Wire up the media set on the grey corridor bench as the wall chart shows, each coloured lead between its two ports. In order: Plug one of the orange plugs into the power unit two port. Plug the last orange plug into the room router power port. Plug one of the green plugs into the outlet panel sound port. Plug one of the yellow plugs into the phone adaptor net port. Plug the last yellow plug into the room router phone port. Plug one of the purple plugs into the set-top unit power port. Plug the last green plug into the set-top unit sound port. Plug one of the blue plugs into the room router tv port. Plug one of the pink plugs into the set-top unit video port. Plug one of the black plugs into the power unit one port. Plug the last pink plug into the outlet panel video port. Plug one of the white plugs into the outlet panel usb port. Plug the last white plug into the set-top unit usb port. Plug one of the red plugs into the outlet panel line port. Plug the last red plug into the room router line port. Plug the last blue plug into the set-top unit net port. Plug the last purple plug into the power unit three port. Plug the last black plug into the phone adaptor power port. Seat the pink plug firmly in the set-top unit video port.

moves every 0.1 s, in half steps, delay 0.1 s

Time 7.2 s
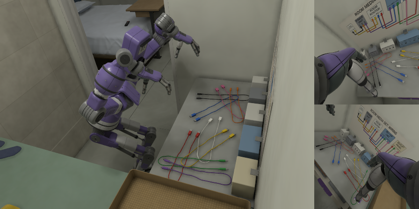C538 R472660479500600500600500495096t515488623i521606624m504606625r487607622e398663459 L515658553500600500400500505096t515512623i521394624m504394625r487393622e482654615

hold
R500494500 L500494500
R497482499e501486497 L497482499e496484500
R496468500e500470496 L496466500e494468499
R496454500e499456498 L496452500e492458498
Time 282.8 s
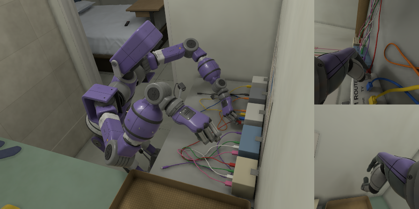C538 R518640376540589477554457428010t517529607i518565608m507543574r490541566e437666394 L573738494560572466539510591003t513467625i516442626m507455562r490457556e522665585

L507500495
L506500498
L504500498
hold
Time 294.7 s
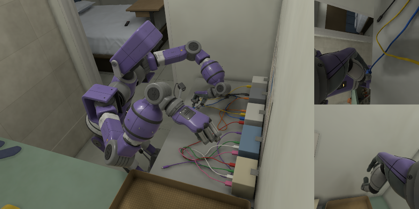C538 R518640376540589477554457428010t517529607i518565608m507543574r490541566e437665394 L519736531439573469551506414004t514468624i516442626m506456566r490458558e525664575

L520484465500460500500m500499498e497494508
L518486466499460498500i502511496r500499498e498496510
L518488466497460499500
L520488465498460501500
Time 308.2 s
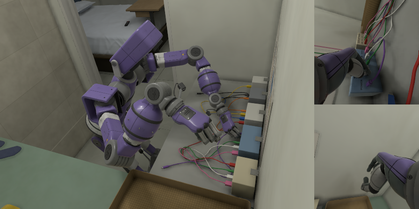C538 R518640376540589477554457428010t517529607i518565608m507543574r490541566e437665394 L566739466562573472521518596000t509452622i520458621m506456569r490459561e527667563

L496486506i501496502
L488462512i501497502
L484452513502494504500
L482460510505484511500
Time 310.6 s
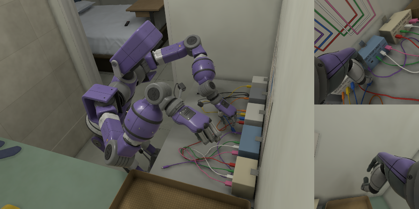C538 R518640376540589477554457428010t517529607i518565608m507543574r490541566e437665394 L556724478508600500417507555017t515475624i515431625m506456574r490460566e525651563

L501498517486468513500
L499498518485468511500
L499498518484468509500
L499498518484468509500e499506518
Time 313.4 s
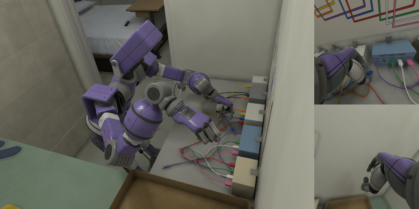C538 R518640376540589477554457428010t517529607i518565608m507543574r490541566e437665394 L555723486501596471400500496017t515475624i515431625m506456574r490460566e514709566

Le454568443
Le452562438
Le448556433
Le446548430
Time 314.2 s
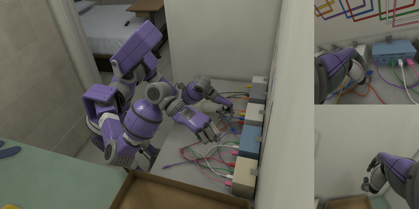C538 R518640376540589477554457428010t517529607i518565608m507543574r490541566e437665394 L555723486501596470400500496017t515475624i515431625m506456574r490460566e494729542

hold
hold
hold
L519518498511498500500e517490510
L539542499522496500500e534478524
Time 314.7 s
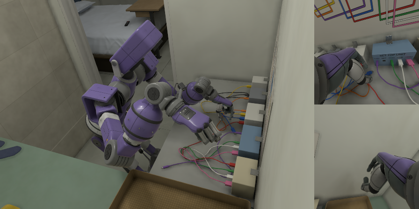C538 R518640376540589477554457428010t517529607i518565608m507543574r490541566e437665394 L555723486502596471400500496017t515475624i515431625m506456574r490460566e496728542

L547562497528492499500e541472530
L540570498527492497500e534474524
L526570500523494497500e517488514
L514562503514496498500e505498513
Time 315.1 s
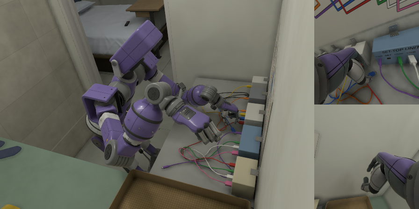C538 R518640376540589477554457428010t517529607i518565608m507543574r490541566e437665394 L564736487503599490400502491017t515475624i515431625m506456574r490460566e503723547

L505548502506498499500e498504512
L501532502e498504510
L495520498501494506500e503498501
L490508496498488512500e507492491
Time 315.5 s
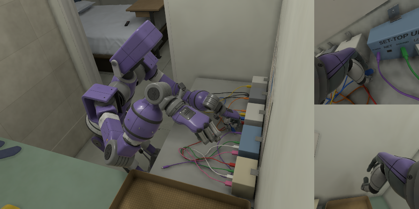C538 R518640376540589477554457428010t517529607i518565608m507543574r490541566e437665394 L565745487504600495401503490016t515475624i515431625m507457573r490460566e503723548

L487500495497484514500e512488486
L485498496497484514500e513484490
L490498498498490510500e511488495
hold
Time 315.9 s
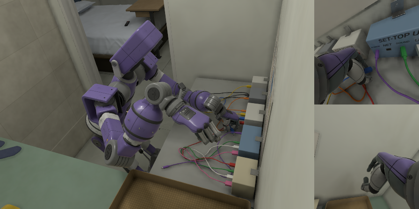C538 R518640376540589477554457428010t517529607i518565608m507543574r490541566e437665394 L562746486495600494402494479017t515475624i515431625m506456574r490460566e505721546

hold
L500500500
hold
hold
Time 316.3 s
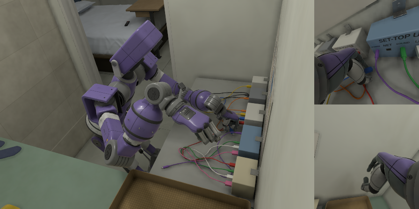C538 R518640376540589477554457428010t517529607i518565608m507543574r490541566e437665394 L562745486494600493403493479017t515475624i515431625m506456574r490460566e505721546

L503504503494494496500t500497500i499504500
L506506504485488491500t500496499i500503499r500500499
L509504505482486488500t500498500i500501500r500499500
L509502505482486488500t500498500i500502500r500499500
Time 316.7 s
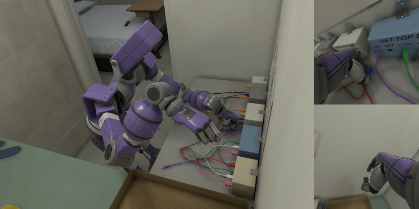C538 R518640376540589477554457428010t517529607i518565608m507543574r490541566e437665394 L563746486499599486404495474012t515472624i515434625m506456574r490460566e503723549

Lt501493499i501507499m500500499r500500499
L501502502497496497500t500501500i500499500m500500501r500501500
Lt500495499i500505499m500500499r500500499
Lt499501501i499499501m500500501r500500501
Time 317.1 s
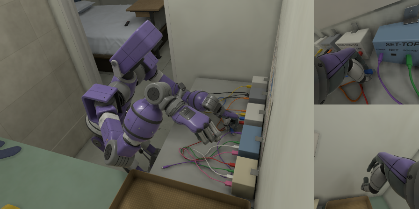C538 R518640376540589477554457428010t517529607i518565608m507543574r490541566e437665394 L564746487504598481405498469008t515470624i516436625m506457574r490460565e501725550

Lt500498501i500502501
Lt500498501i500502501
Lt500496500i500505500
Lt500495500i500506500
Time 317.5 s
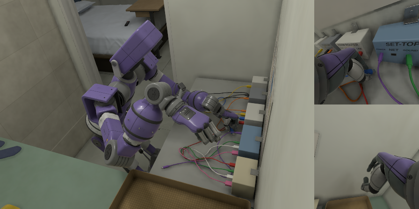C538 R518640376540589477554457428010t517529607i518565608m507543574r490541566e437665394 L564746487504598481405498469005t515468625i516438626m506457574r490460566e502725550

Lt500499500i500503500
Lt500492498i501508498m500500499r500500499
Lt501485495i502515495m500500497r500500497
Lt502481494i503518493
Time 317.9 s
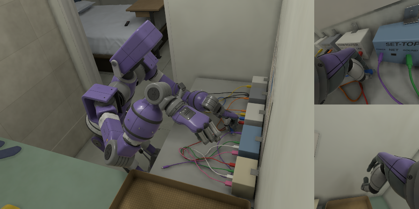C538 R518640376540589477554457428010t517529607i518565608m507543574r490541566e437665394 L564746487504598481405498469003t515467625i516441626m506457574r490460566e502725550

Lm500500497r500500497
L500496500497500499500m500500497r500500497
L496486502495500498500m500500497
L493474503488500497500m500500497r500500497
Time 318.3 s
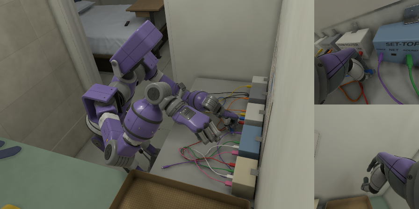C538 R518640376540589477554457428010t517529607i518565608m507543574r490541566e437665394 L564746487504598480405498469002t515466625i516442626m506456570r490460562e501725550

L489462505477500492500
L487456505471500488500m500500497r500499497
L486454508466498486500
L490464507474498489500
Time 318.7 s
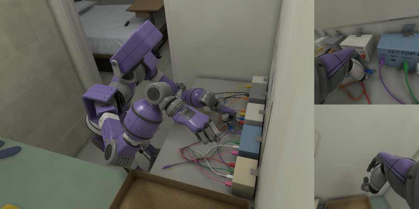C538 R518640376540589477554457428010t517529607i518565608m507543574r490541566e437665394 L562737487510593464405499470002t515466625i516442626m506456567r490459559e498728556

L495482504487500495500m500500497r500499498
hold
hold
Lm500499498r500499499
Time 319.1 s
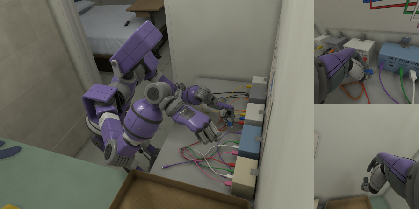C538 R518640376540589477554457428010t517529607i518565608m507543574r490541566e437665394 L561734487514589456405500469002t515466625i516442626m507456563r490457556e496729557

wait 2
L485494496490494498500t502480493i503519493e491508504
L469488494482486494500t502479493e476518504
L466488491483478492500
L470490487485472491500i504520492
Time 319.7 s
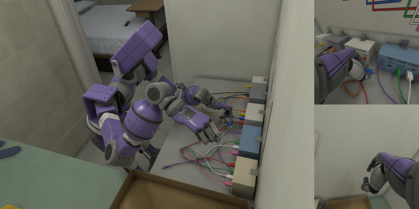C538 R518640376540589477554457428010t517529607i518565608m507543574r490541566e437665394 L557732486519585450407499463002t514465625i516441626m507455562r490457556e493732557

L478494483486468493500e483510475
L482494479488468492500e494502476
L485496476490468491500e496500465
L488498472492466492500t505481493e490502450
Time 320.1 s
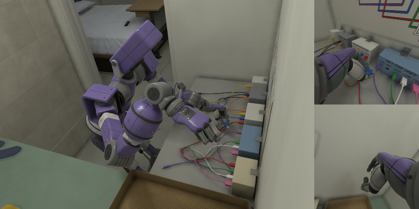C538 R518640376540589477554457428010t517529607i518565608m507543574r490541566e437665394 L553730483535578449417500444001t512464624i519441626m507455562r490457556e490734551

L491498469496466495500
L492498466499466498500t508481493
L495502467502464499500
L497504467502464499500e507476434
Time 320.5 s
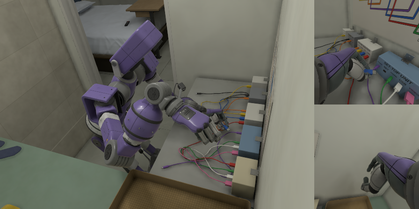C538 R518640376540589477554457428010t517529607i518565608m507543574r490541566e437665394 L552730477549576457434501425001t513464624i519441626m507455562r490457556e488732537

L502510469502464499500e515468444
L509516475502466499500e518466451
L513522479500468500500e519468457
L517526484500476500500t508481493e519472468
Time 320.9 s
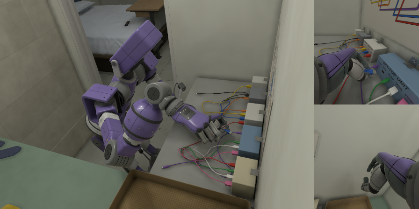C538 R518640376540589477554457428010t517529607i518565608m507543574r490541566e437665394 L553733471559576472455502411001t513464624i519441626m507455562r490457556e491725526

L521526487500486500500e519476483
L518524490e518482497
L512516497e512490503
hold
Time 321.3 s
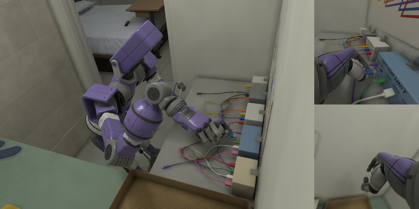C538 R518640376540589477554457428010t517529607i518565608m507543574r490541566e437665394 L557738469562575478463503407002t516465625i519441626m507455562r490457556e495722524

hold
hold
hold
Lt507481493
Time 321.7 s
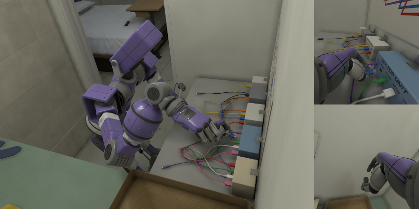C538 R518640376540589477554457428010t517529607i518565608m507543574r490541566e437665394 L557738469562575477463502407002t516465625i519441626m507455562r490457556e495722524

hold
hold
hold
hold
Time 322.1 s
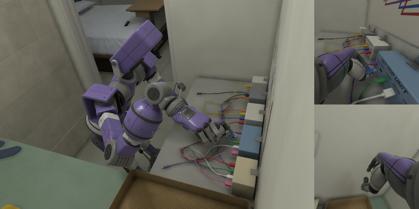C538 R518640376540589477554457428010t517529607i518565608m507543574r490541566e437665394 L557738469562575477463502407002t519465625i519441626m507455562r490457556e495722524

hold
hold
hold
hold
Lt502480493
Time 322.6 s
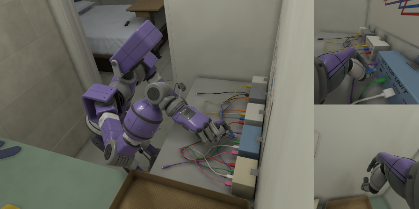C538 R518640376540589477554457428010t517529607i518565608m507543574r490541566e437665394 L557738469562575477463502407002t519465625i519441626m507455562r490457556e495722524

hold
hold
L507502495503500501500
L514502492504500505500e515482489
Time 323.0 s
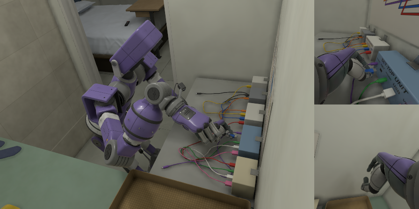C538 R518640376540589477554457428010t517529607i518565608m507543574r490541566e437665394 L558738469561576478463503407002t519465625i519441626m507455562r490457556e495721524

L515502489504500505500e519476490
L514500492506500504500e518478490
L508500494
hold
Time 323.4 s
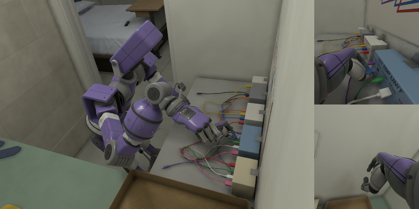C538 R518640376540589477554457428010t517529607i518565608m507543574r490541566e437665394 L561739467559578481463505407002t518465625i519441626m507455562r490457556e498717522

hold
hold
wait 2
L502500499501496502500
L506502499501494502500e507486491
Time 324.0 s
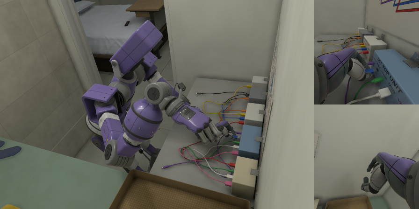C538 R518640376540589477554457428010t517529607i518565608m507543574r490541566e437665394 L561739467559578481463505407002t518465625i519441626m507455562r490457556e498717521

L506500498e511484495
L506500499500498500500e513488499
L506500498e511490500
Le509490501
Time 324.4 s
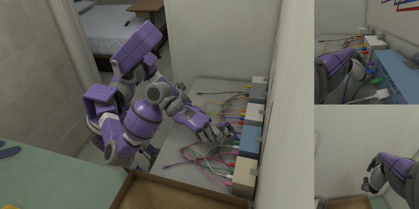C538 R518640376540589477554457428010t517529607i518565608m507543574r490541566e437665394 L562739467559579482465505406002t518465625i519441626m507455562r490457556e500715521

L502500499
hold
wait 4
L502500499
L503500497e508492499
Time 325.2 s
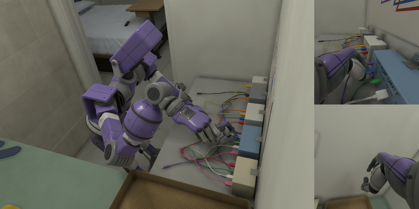C538 R518640376540589477554457428010t517529607i518565608m507543574r490541566e437665394 L562739467559579482465505406002t518465625i519441626m507455562r490457556e501713521

L505500496e511488500
L506500498e509488501
Le506492499
L504500498
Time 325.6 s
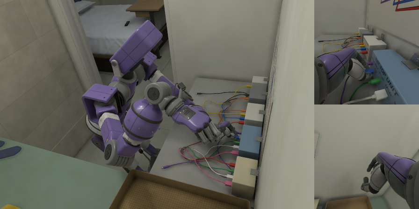C538 R518640376540589477554457428010t517529607i518565608m507543574r490541566e437665394 L563739467559579482465505406002t518465625i519441626m507455562r490457556e503711521

hold
hold
hold
hold
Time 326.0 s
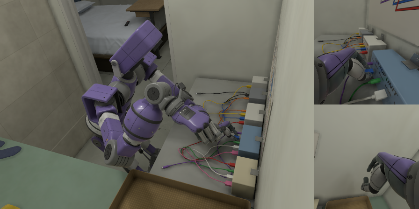C538 R518640376540589477554457428010t517529607i518565608m507543574r490541566e437665394 L563739467559579482465505406002t518465625i519441626m507455562r490457556e503711521

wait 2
L503500497t504472487i503531484m500500501
L505500496t505463481i505538477
L508500494t506462480e507488497
L508502494e511484495
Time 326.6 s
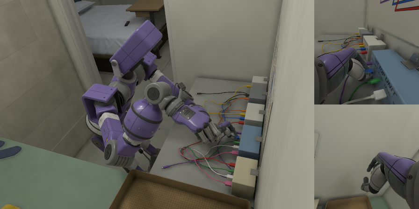C538 R518640376540589477554457428010t517529607i518565608m507543574r490541566e437665394 L563739466559579482465505406001t517465625i516442626m507455563r490457556e503710521

L510502493e509484496
L514502492e508484492
L514502492e507484491
L515500489e505484491
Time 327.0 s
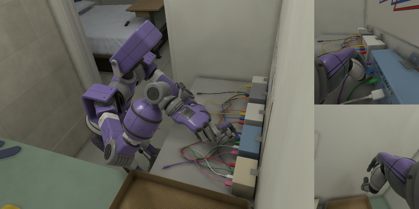C538 R518640376540589477554457428010t517529607i518565608m507543574r490541566e437665394 L564739465559579483466505406001t516464624i516441626m507455563r490457556e505707520

L517502488e505484491
L517502488e505484491
Lt505463480e504488494
L511502491
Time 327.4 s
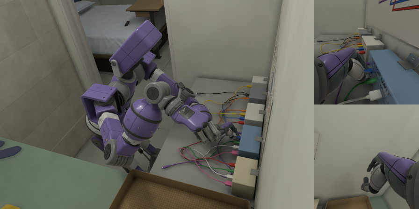C538 R518640376540589477554457428010t517529607i518565608m507543574r490541566e437665394 L566738465559579483466506406000t515462624i515439626m507455563r490457556e506705519

hold
hold
L504502500t507466481
L502502504e510500513
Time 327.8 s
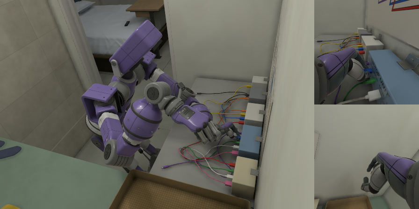C538 R518640376540589477554457428010t517529607i518565608m507543574r490541566e437665394 L566738465559579483466505406000t514462623i515439626m507455563r490457556e506705519

L500504504e511496511
L500502504e508496508
L501502502e506494504
L503502501t504472487i506531485e506492499
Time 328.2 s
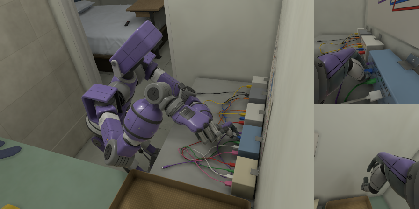C538 R518640376540589477554457428010t517529607i518565608m507543574r490541566e437665394 L566739465559579482465505406000t515463624i516440626m507455563r490457556e508704521

L504502500t501490497i502511497
Lt500501500i500499500
Li500498500
Lt500501500i499498500
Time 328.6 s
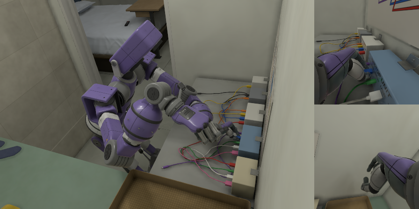C538 R518640376540589477554457428010t517529607i518565608m507543574r490541566e437665394 L566739465559579482465505406004t515465624i516438626m507455563r490457556e508703521

Lt500501500i499498500
Lt500503500i499496500
Lt501503499i500497500
Li500499500
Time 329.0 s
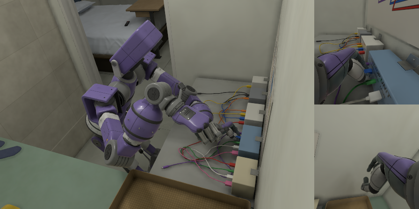C538 R518640376540589477554457428010t517529607i518565608m507543574r490541566e437665394 L566739465559579482465505406007t515467624i515435626m507455563r490457556e508703521

Lt500502500m500500502r500501502
Li500502499m500499504r500502506
Lm500501506r500503507
Lm500500504r500501505
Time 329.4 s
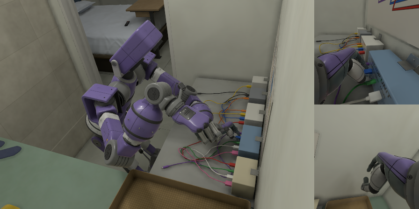C538 R518640376540589477554457428010t517529607i518565608m507543574r490541566e437665394 L566739465559579482465505406009t515469624i515436625m507455567r490459561e508703521

Lr500500503
Lm500500502
L498498501
L492482501497500493500
L484466504493502483500m500500502
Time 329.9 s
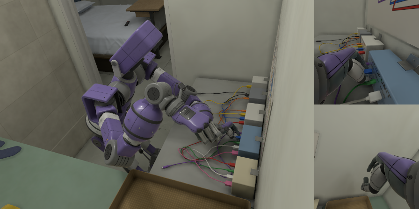C538 R518640376540589477554457428010t517529607i518565608m507543574r490541566e437665394 L566738465559578482465505406009t515469624i515436625m507456570r490459564e509704522

L477458508493508483500r500501501
L473462509495514489500m499500502r500501502e492540532
L475468513498520496500m499500502e487546536
L476478515500522500500
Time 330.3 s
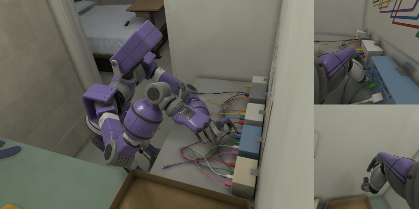C538 R518640376540589477554457428010t517529607i518565608m507543574r490541566e437665394 L561730466565572474459504409009t515470624i515436625m506456572r490460565e508710529

L487486510500516500500m500500502
hold
hold
hold
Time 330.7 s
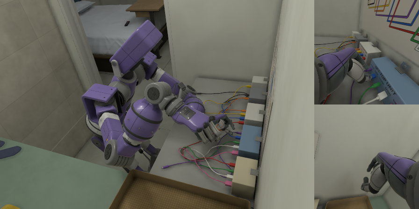C538 R518640376540589477554457428010t517529607i518565608m507543574r490541566e437665394 L559728468562572468451504413009t515470624i515436625m506456574r490460566e509711533

hold
hold
Lt500505501i499494501
Lt500517503i499481503
Lt500532501i499467500
